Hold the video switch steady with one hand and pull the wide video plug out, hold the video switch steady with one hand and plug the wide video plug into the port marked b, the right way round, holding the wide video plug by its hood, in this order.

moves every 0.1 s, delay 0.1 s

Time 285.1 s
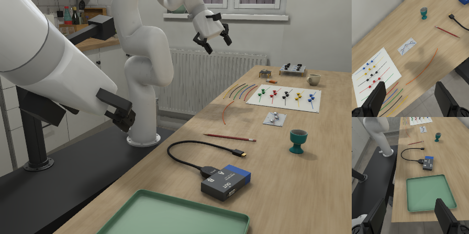C520 R472542361526567569589512455089e369483378 L544546572549576458416529455089e462483506

hold
Re496501495
Re491502488
Re486503481
Re484504478
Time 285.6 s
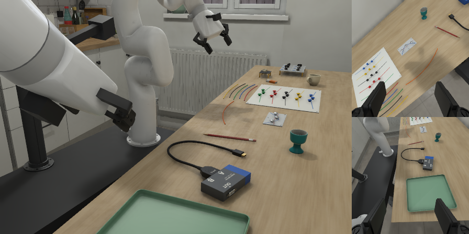C520 R472542361526567569589512455089e368483376 L544546572549576458416529455089e462483507

Re483506475
Re482508473
Re481510470
Re481513466
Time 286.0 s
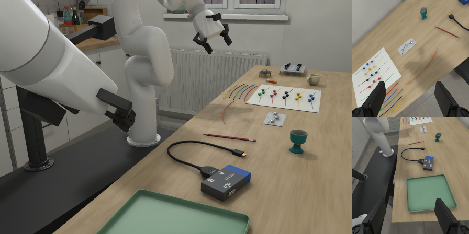C520 R472542361526567570589512455089e362485367 L544546572549576458416529455089e462483507

Re481516463
R501500503500501500467e481518466 L500500496500501500460
R504502509500506500500e483513482 L499502483501504501460
R508505518499510500500e484508499 L498504467501508502460
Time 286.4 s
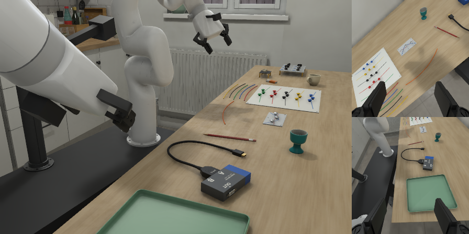C520 R472542362527567569588512454083e355491353 L544546571549576457415529456084e462483507

R511509525498515500500 L498505451501512502460
R514510529498517500500 L497506444501515503463
R515510531498519501500 L497506440502516503500
R516510532498519501500 L497507440502516503500e483510479
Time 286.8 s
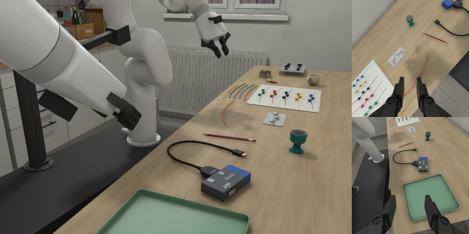C520 R477545372539568562578512438056e349493354 L543548552538579452408527471022e456485499

R514511532498520500500 L496507440501515503500e483510481
R514512530498520500500 L496507440501516503500e483510485
R514513531498520500500 L496508440501516503500e482510489
R515513530498519500500 L497508440501516503500e483509492
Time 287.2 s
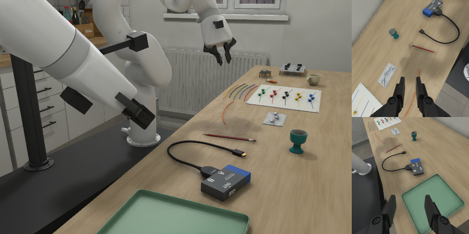C520 R482549384552570548559511420056e347493360 L542551528524581447403524492022e449489492

R515514530498519500500 L496508440501515504500e485508495
R515513530498519500500 L496508441501515503500e486506498
R515514529498519500500 L496508441501515503500e488505500
R515513529498519500500 L495509442501515503500e492502503
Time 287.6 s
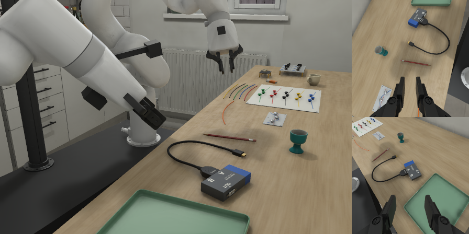C520 R488554396562572532537510407056e351490367 L541554505509583445403519513022e443492489

R516515530498519501500 L495509440501516503500e495500505
R515514530499519500500 L496510442501516503500e499497508
R515515530499519500500 L496511442501516503500e504494509
R515516529499518500500 L496511442501515503500e509493510
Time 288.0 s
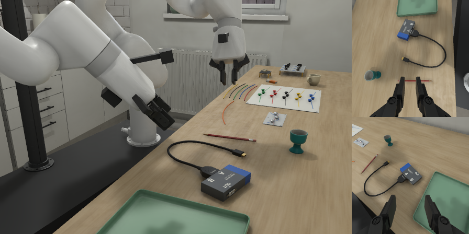C520 R494560408567573514511508401056e359486381 L539558481493584447407514534022e440493491

R516517529498518501500 L495511442501515503500e513491510
R515519527498519501500 L495512442501515503500e519490510
R515519527498519501500 L494513442501515503500e524489510
R515521526498519501500 L495515442501515503500e531488511
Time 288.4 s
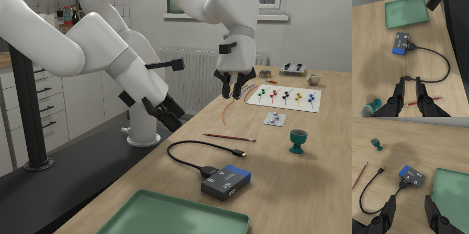C520 R500566419567574495486506401056e366488402 L538563458479585451416509553022e445489495

R516521524498519501500 L494516443501515502500
R515523523498518501500 L494518445501515502500
R515525520498518501500 L494520445501515503500
R515527518498518501500 L493523446501515503500
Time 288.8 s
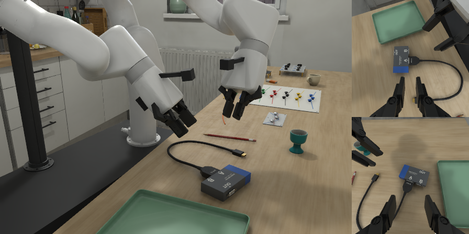C520 R506574428563574477461504408056e371499422 L535569436465584459429505570022e461484500

R515529515498519501500e524529530 L493524449501515502500
R514530510499518501500e528523521 L491527452500514502500
R512526502499515501500e524519515 L493529464500512501500
R507520499499511500500e517517512 L492528477501509501500
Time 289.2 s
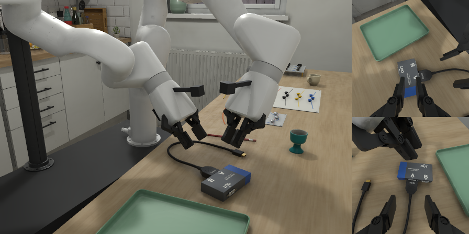C520 R512586433553574460439501421056e380511435 L532579416454583468444501583022e496487514

R504512500499506500500e509511508 L495520489501505500500
R503506499500503500500 L498512496500502500500
R501502499 L500504500
hold
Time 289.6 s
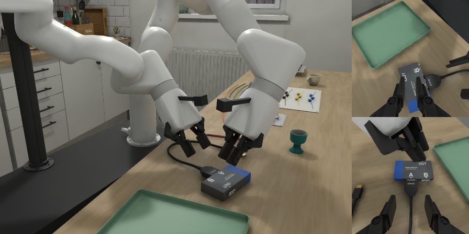C520 R514591433550574455433500426056e385516439 L530586411451583472451500587022e508493512

R500500500500500500500
hold
L500501501
R503505497 L498510498
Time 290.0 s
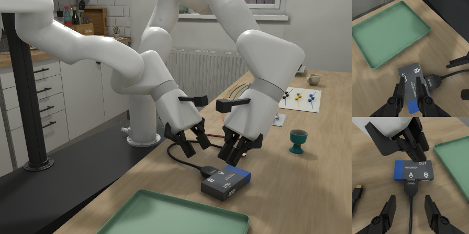C520 R514591433550574455433500426056e385516439 L530586412451583472450500587022e508493512

R508513492 L496522495
R511520488 L495528495
R512519487 L498523498
R510517491 L499516500
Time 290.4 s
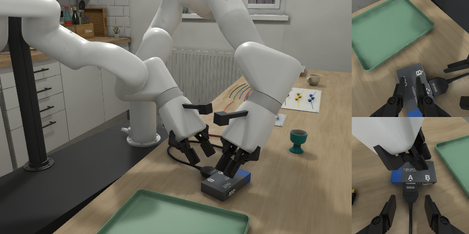C520 R517596430549574455433500426056e388517440 L529594410451582472450500587022e512496511

R509514491 L498512501501500500500
R507511493 L498511503
R505508495 L498514504
L497515505501500501500
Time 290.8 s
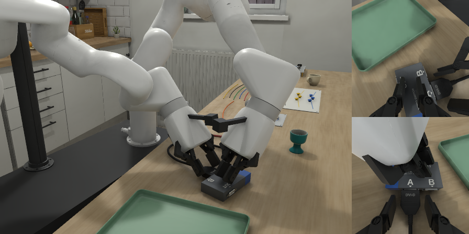C520 R520601427550574455433500426056e393520440 L528597410451583472451500587023e513497510

R502501498
hold
R501500500500500500460
R500500500500500500460
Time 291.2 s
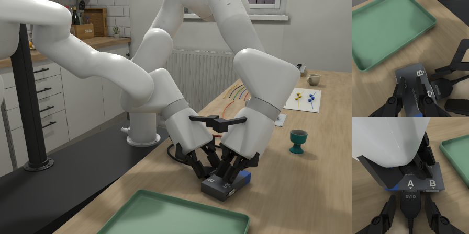C520 R521602426550574455433500426056e394520441 L528597410451583472451500587023e514497510

R500500500500500500460
R500500500500500500460
R501500500500500500490
R501500500500500500490
R500501501500500500490 L498515505
R499501504501499500500 L499515504501499500500
R497502507501499501500 L501514503
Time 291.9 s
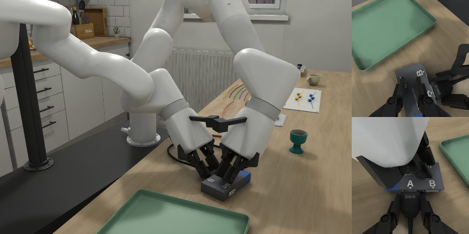C520 R521602426550574455433500426038e394520441 L528597410451583472451500587023e514497510

R495502510
R493503513501498502500 L502514503
R491503516
R489502517
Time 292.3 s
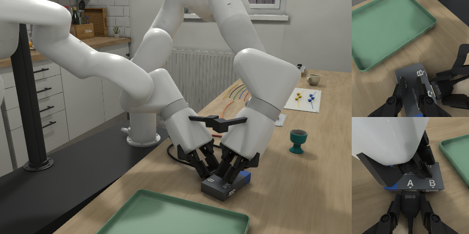C520 R520602426550574455433500426038e394521441 L528597410451583473451499587023e514497510

R490502516 L500514504
R497499503
L499514505
hold
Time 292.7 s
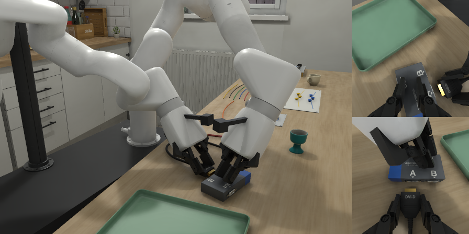C520 R517602431549575456434500425038e391520441 L528597410451583473451499587023e514497510

hold
hold
R495500493 L498515505
R490500487500501500500 L498515505501500501500
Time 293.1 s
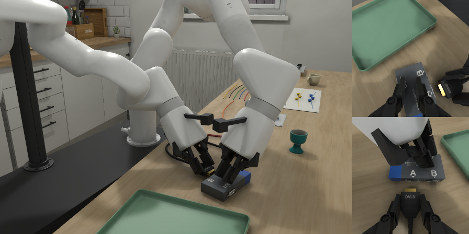C520 R517602431549575457434500425038e391520440 L528597410451583472450500587023e514497510

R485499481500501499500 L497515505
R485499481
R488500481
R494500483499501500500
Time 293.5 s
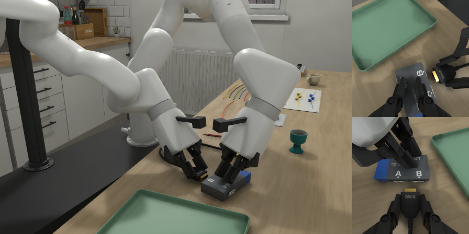C520 R511602424550575456434500425038e387517439 L528597410451582472450500587023e514497510

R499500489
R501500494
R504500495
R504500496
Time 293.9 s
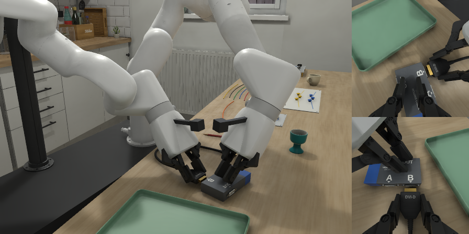C520 R511602420549575455433500426038e386516439 L528597410451583472450500587023e514497510

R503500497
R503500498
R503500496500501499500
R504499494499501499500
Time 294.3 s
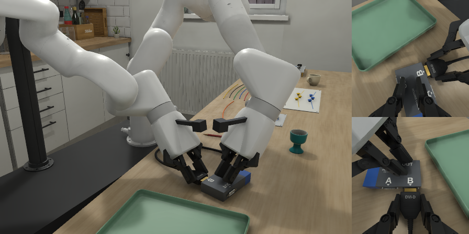C520 R512602419549575455433500426038e387516439 L528597410451583472450500587023e514497510

hold
hold
R501501497
R498503500500500500500
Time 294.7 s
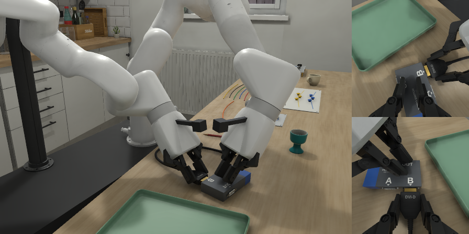C520 R512602419549574455433499426038e387516439 L528597410451583472450500587023e514497510

R498504501
R500503501
R502501499
R503499496
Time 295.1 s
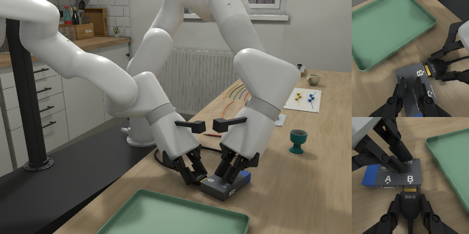C520 R512603419549574455433499426038e387517439 L528597410451583472450500587023e514497510

R503499495
R504498494500501499500
R503498494
hold
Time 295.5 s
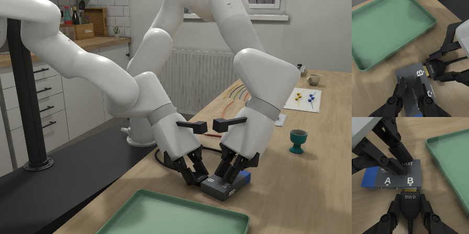C520 R512603419549575455433499426038e388516439 L528597410451583472450500587023e514497510

hold
R505498491499501499500 L495516506502500501500
R508497488 L493517507503500502500
R510497485498502498500 L492517508
R511496483 L491517508
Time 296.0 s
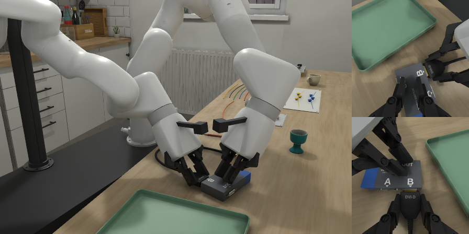C520 R513603418549575456433499425038e388516439 L528597410451583473450499587023e514497510

R510496483
R508496485
R505497490 L493517506
R503498495500501499500 L495516506502501502500
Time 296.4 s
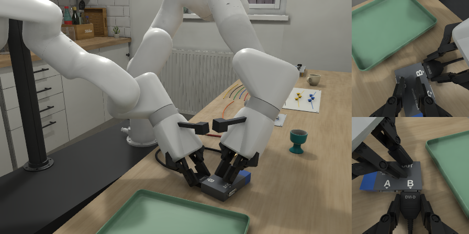C520 R513603418549574455433499425038e389517439 L528597410451583472450500587023e513497510

R500499499 L497516505
R499500503501500500500 L497515505502500501500
R498500503
L497515505
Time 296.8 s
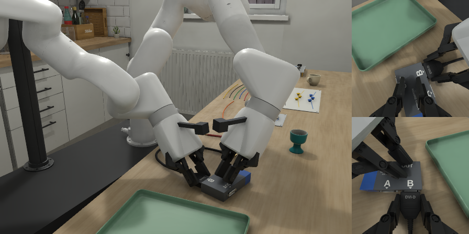C520 R513603418549575455433500426038e389517439 L528597410451583472450500587023e513497510

hold
hold
R498500503500500500522
hold
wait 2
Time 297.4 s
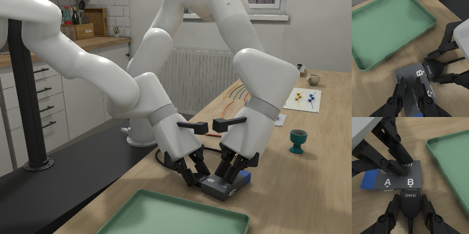C520 R513603418550575456434500425051e388517439 L528597410451583472450500587023e513497510

hold
hold
R499497502 L498511504501500501509
R497492503 L499504502
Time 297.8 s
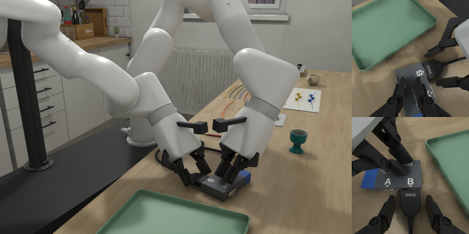C520 R513603418549575455433500426060e388517439 L528597410451583472450500587023e513497510

R492483507 L503492502500500500527
R487475510 L509477504
R484466515500500500529 L517460507499500499540
R483461516e476481485 L521452511500500500539
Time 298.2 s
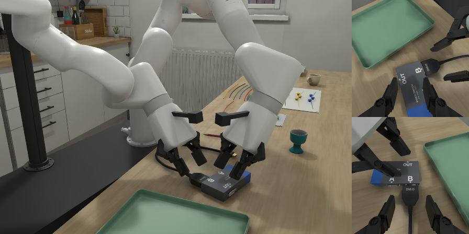C520 R509595422550575456434500425060e383514438 L531591411451583472450500587052e512496511

R485459513e480478481 L525451514
R488458511e483481483 L525453513
R492469508 L518466511
R497483504 L510482506
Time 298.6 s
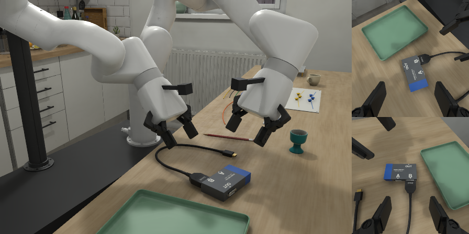C520 R503580426550575456434500425081e375507431 L539573416452583471450501586089e506492514

R499496501
hold
hold
hold
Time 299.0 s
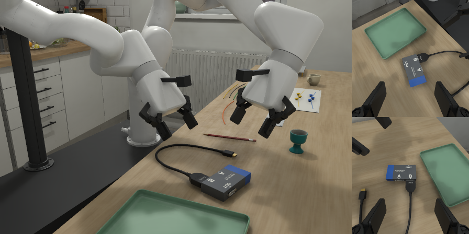C520 R503577427549575455433500426089e373506430 L541571417451583472450500587089e505491514

hold
hold
hold
hold
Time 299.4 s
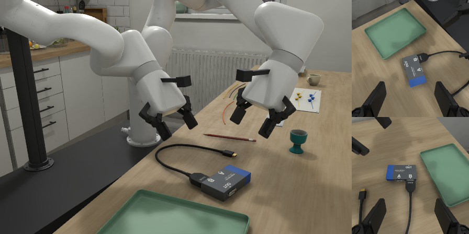C520 R503577427549575455433500426089e373506430 L541571417451583472450500587089e506492514

hold
hold
hold
hold
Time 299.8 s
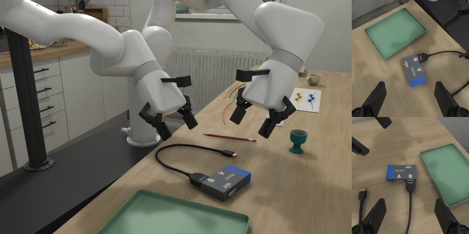C520 R503577427549575455433500426089e373506430 L541571417451583472450500587089e506492514

done
